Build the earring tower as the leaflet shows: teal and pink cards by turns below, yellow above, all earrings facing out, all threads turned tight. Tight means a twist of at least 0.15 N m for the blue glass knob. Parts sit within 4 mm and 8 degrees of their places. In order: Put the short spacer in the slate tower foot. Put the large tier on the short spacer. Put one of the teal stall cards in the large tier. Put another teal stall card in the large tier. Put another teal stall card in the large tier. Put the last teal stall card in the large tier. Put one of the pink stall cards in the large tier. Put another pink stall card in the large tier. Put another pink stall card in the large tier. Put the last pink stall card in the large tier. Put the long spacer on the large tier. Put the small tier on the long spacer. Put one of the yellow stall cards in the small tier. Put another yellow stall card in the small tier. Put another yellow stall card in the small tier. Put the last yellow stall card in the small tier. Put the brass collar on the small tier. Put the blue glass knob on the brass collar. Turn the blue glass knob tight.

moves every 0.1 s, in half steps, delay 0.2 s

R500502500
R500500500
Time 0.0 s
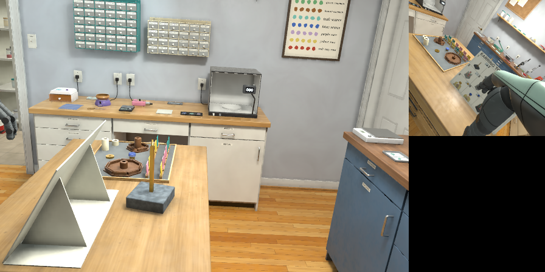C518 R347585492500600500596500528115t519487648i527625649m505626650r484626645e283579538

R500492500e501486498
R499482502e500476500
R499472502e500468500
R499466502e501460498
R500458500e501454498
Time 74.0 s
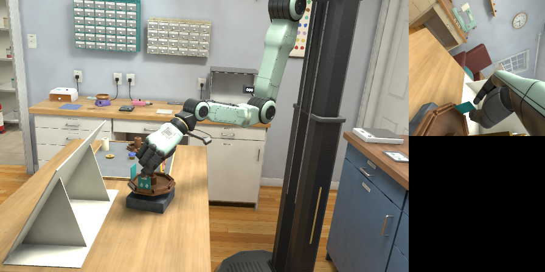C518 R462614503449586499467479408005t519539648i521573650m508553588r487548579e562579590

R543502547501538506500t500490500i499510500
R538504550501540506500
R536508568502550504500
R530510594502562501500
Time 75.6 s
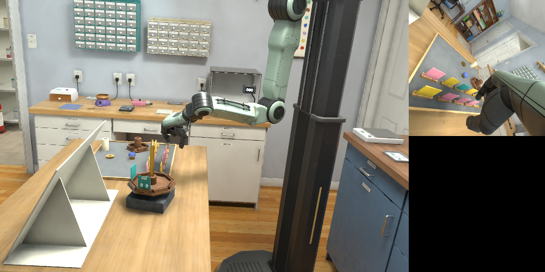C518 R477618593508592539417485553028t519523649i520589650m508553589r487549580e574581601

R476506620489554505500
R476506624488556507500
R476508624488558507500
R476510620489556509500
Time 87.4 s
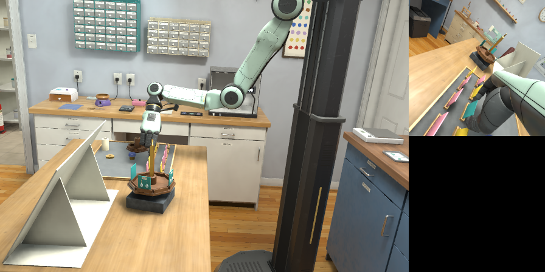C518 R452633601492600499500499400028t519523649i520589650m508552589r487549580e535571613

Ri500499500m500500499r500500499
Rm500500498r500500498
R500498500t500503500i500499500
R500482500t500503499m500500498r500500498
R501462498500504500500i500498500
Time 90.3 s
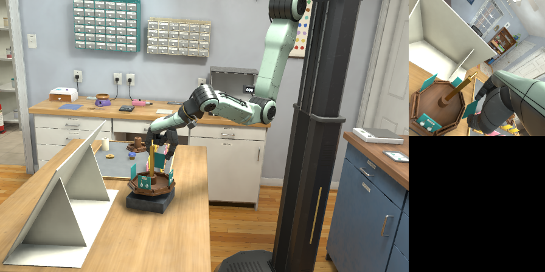C518 R468611535490598514403488521022t519527648i520586650m508552586r487549577e561578586

hold
hold
hold
hold
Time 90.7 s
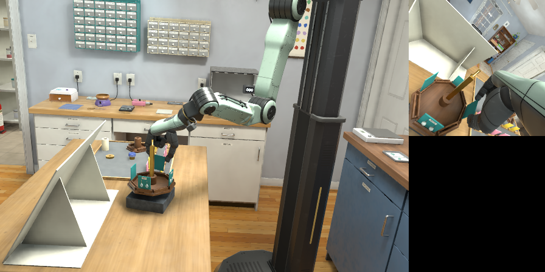C518 R468612534491598515403488521022t519527648i520586650m508552586r487549577e561578585

R501506503496500502500
R502510504493500503500
R501512503
R500510500
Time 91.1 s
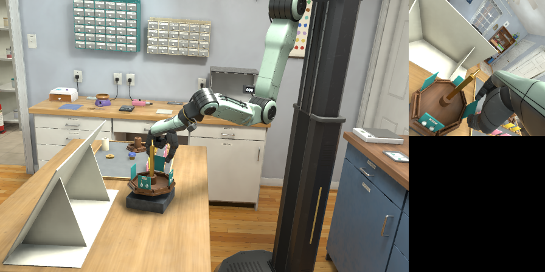C518 R468613535490599513403487522022t519527648i520586650m508552586r487549577e562578586

R503508499
R503506499
R503502499
R502500501498500496500
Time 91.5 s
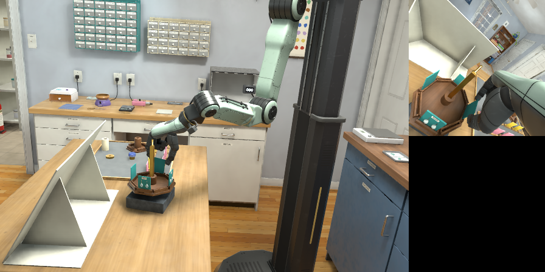C518 R469615535489599512403487522022t519527648i520586650m508552586r487549577e563578587

R497502501497500491500
R492502502498500489500
R492502502497500486500
R492504502497500486500
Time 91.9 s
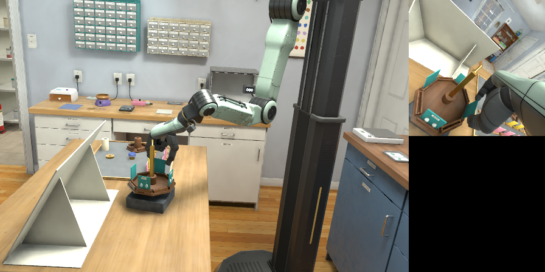C518 R469615535494599510403492522022t519527648i520586650m508552586r487549577e562578587

R494508501
R497510501
R499506502
hold
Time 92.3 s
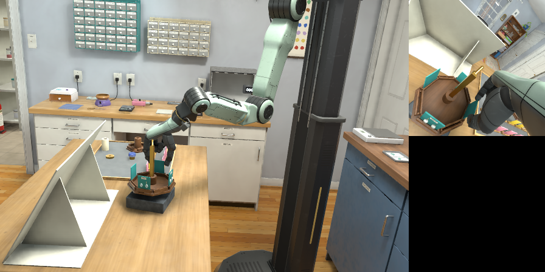C518 R467617535501600509402499522022t519527648i520586650m508552586r487549577e559577585

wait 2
Rt500501500i500499500
Rt500501500i500501500
Rt500499500
Rt500499500i500501500
Rt500498500i500501500
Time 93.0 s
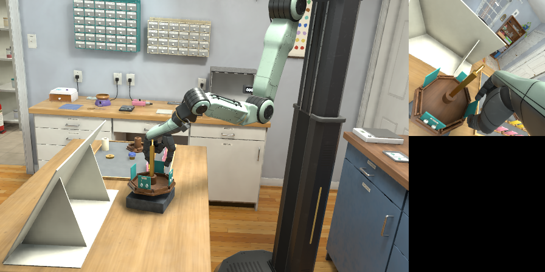C518 R467617535501600509402499522023t519527648i520586650m508552586r487549577e559577585

Rt500498500i500502500
Rt500497500i500503500m500500501r500500501
Rm500500502r500500502
Ri500500499m500500503r500500502
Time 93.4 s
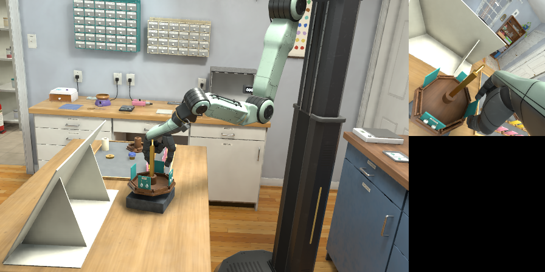C518 R467617535501600509402499522026t519525648i520588650m508552586r487549577e559577585

Rr500500502
R500490500
R500472500
R495470511504498501500t501503500i500498500
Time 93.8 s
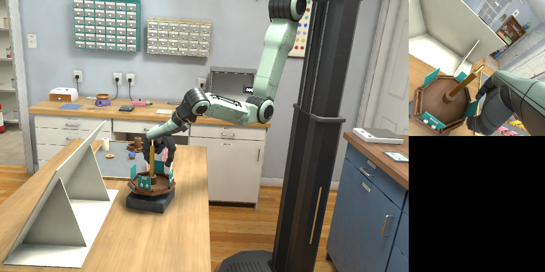C518 R467617535501600509402499522028t519523648i520589649m508552589r487549579e559577585

R486490531512496501500t501507500i500495500
R474516555520496499500t500510500i500492500
R461538578529494500500t500510500i501490500
R455542590535490502500t500509500i501490500
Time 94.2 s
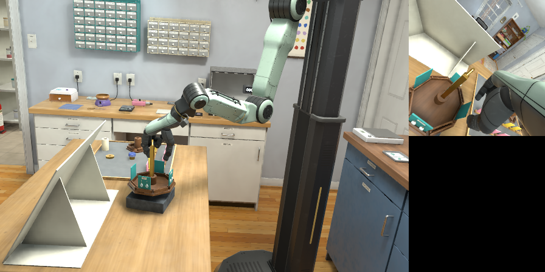C518 R465614540500599515402497520022t520528648i520586649m508552589r487549580e558577585

R457536592535488502500t500499500i499500500
R463530579531490504500t500500499i500501500m500501499r500500499
R474532560524494504500t499500500i500499500m500501501r500500501
R484534538515496503500t500503500r500500501
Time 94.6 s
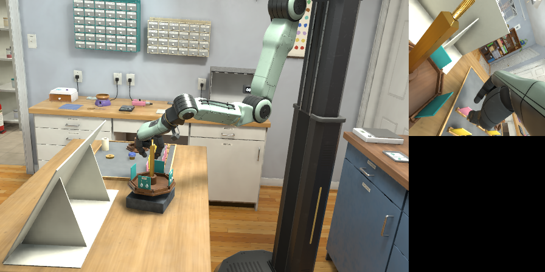C518 R455622561498592539401493512011t520535648i520578650m508552589r487549580e557578588

R493534514i500497501
R499526502t500503500i500497500
Rt500501500i500499500m500500499r500500499
Rt500501500i500499499m500500498r500500498
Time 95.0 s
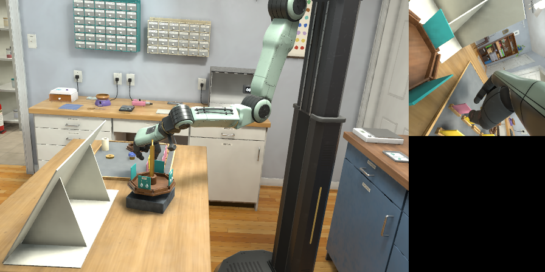C518 R452629568496588548401491509008t519537648i521576650m508553590r487549580e557578589

R502500501i500499500m499500500r500500499
Rm500499500
Rm500499499r500500499
Ri500499500m500500498r500500498
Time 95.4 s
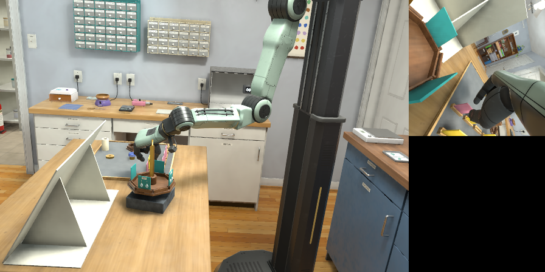C518 R452629568496588547401490508006t519538648i521574650m508553589r487549579e557578590

Rt500499500i500501500m500500501r500500501
Rt500501500i500499500m500500501r500500501
R500504500499500502500t501504499i501496499m500500499r500500499
R502514501499498504500t501508498i501492498m500500496r500500496
R502520501501498506500t500499501i500501501m500500501r500500501
R500522500t500498501i500501501m500500502
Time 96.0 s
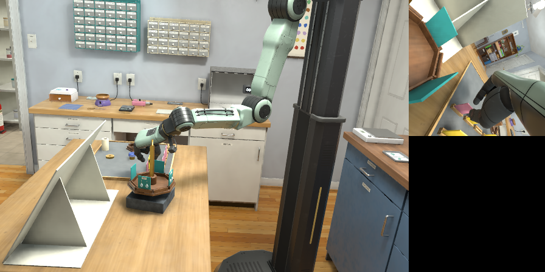C518 R452630568495588547401490509004t520540648i521572650m508552589r487549579e557578590

R500518500499500502500t500502499i500497499m500500499r500501500
Rt500501500i500498500m500500501r500500501
R500502500t499503501i500497501
Rt499501501
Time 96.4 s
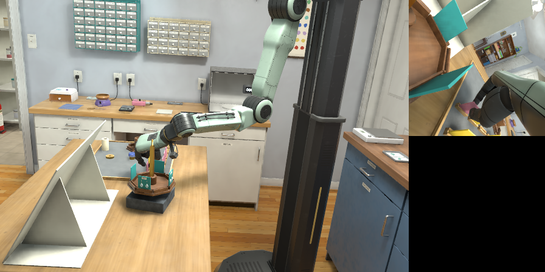C518 R452635568493588547401487508000t520543647i522568649m508552587r487549578e558578590

Rt500503500i501495500
Rt500505500i501494500
R500490500
R500472500t500502500i500498500
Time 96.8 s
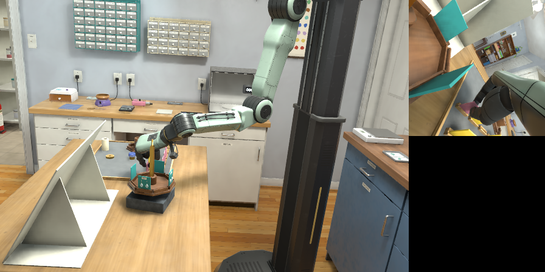C518 R452635568492588547401487508000t520544649i522566651m508552589r487548580e558578590

R493458485498496499500t500503498i500495498
R479450459495492497500t501506497i501491497m500500497r500500497
R467450431495488497500t501510496i502489496m500500496r500500496
R460456407495482497500t501510497i501491497
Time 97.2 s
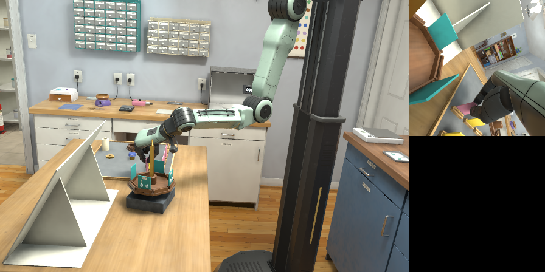C518 R451628565492589546401488506000t519546649i522563650m508552589r487548579e558578590

R460458392494476498500m500500496r500500497
R465456389494474501500m500500496r500500497
R475458388498472503500m500500496r500500497
R485458388500470507500m500500496r500501497
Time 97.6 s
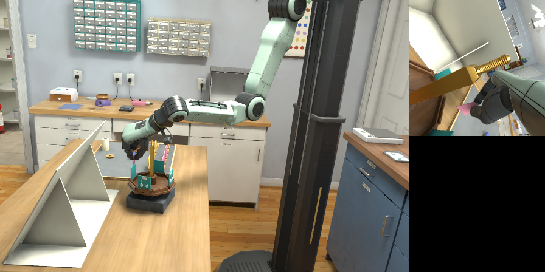C518 R442618544487590541401490491000t519547648i522563650m508552584r487549575e549574581

R505460390505468511500m500500496r500501497
R531468395511466512500
R548486416514470512500m500501497r500501497
R555508448514478512500
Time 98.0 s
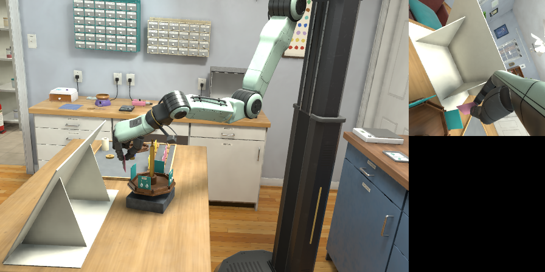C518 R440609522475589539405485471000t519547648i522563650m508552579r487549571e544570571

R546524476512486508500
R525532493m500501499r499502499
R507526500
hold
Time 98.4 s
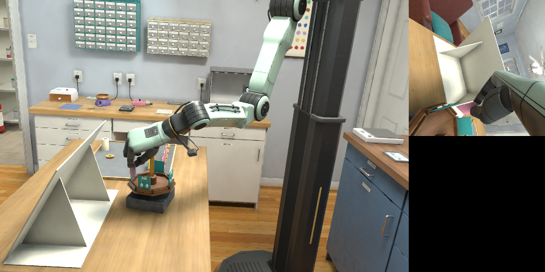C518 R450610509460581543414482453000t519547648i522563650m508553576r487550568e550571569

hold
hold
hold
R500500500
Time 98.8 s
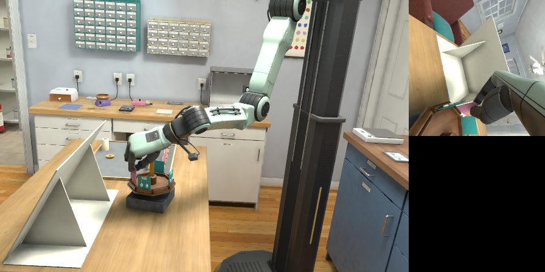C518 R451613509460581542413482453000t519547648i522563650m508554576r486552568e551571570

hold
hold
hold
R501500498498498503500
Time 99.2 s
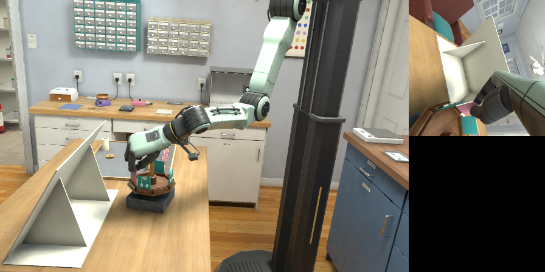C518 R451613509461582542413482453000t519547648i522563650m508554576r486552568e551571570

R501502498497498505500
R502506501
R500508500499500502500
R500510500
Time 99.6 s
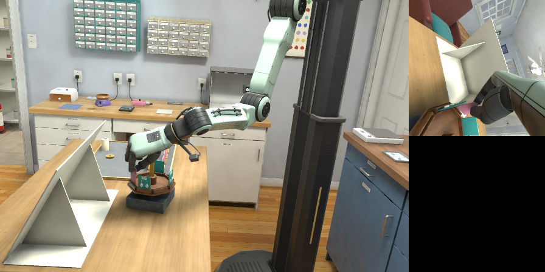C518 R451613508458581541414480453000t519547648i522563650m508554576r486552568e552572570

R500510500
R500508500
R501504498
R502500497498500499500
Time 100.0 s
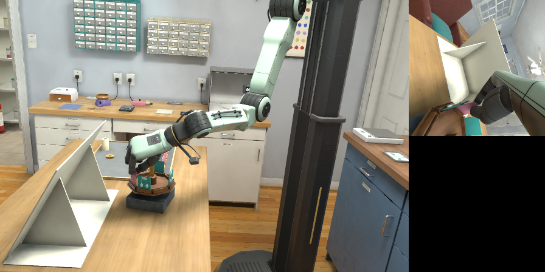C518 R451615508458581541414479453000t519547648i522563650m508554576r486552568e552572571

R501500498497500498500
R498502503493500495500
R495502507490500493500
R495502507488500492500
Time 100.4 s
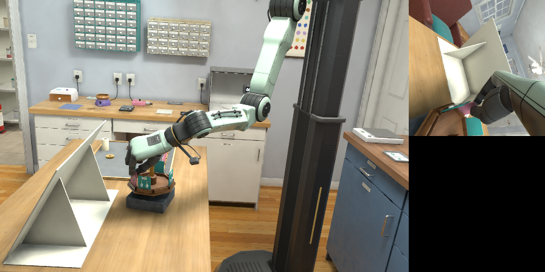C518 R451616508459583539414480453000t519547648i522563650m508554576r486552568e552572571

R495504507488500492500
R497508505
R501510503
hold
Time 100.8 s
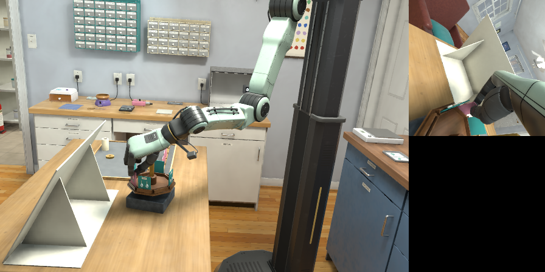C518 R450617509464587532413481455000t519547648i522563650m508554576r486552568e552573573

R500502500
hold
hold
hold
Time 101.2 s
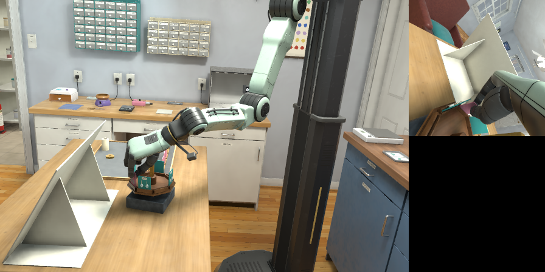C518 R450618509464588532413481455000t519547648i522563650m508554576r486552568e552573573

Rt501507498i501493497
Rt500502499i500498499
Rt500499500i500501500
hold
Rt500499500i500501500
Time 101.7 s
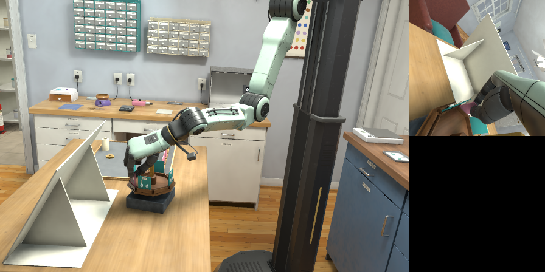C518 R450618509464587532413481455000t519546648i522563650m508554576r486552568e552573573

Rt500499500
Rt500497500i499503500
Rt500494500i499508500m500499503r500498503
Rm500499504r501497507
Rm500499509r501497508
R500496500t501500500m500500506r500499507
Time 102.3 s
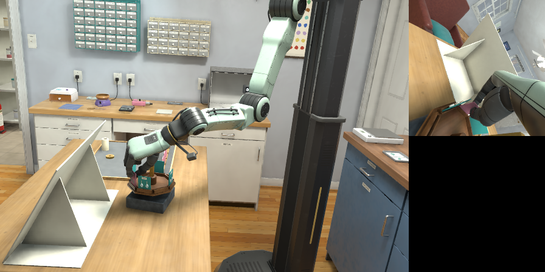C518 R450618509464587532413481455000t519542648i522567650m508554577r486552568e552573573

R499478502m500500503r500499505
R492460504499504497500i500501500m500500503
R472456520503518488500t500500501r500500502
R455464542506532480500m500500503
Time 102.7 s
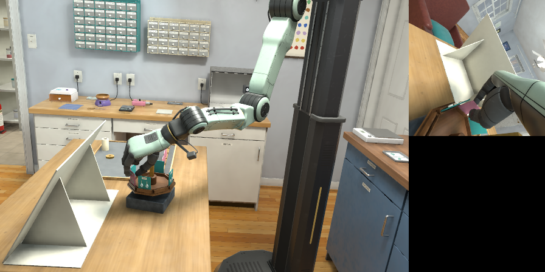C518 R450616509464587532413481455004t520539648i521573650m508553584r486549578e552573573

R459484574507538478500m500500503
R479504605506540480500
R506514618503534488500
R527518623502526497500
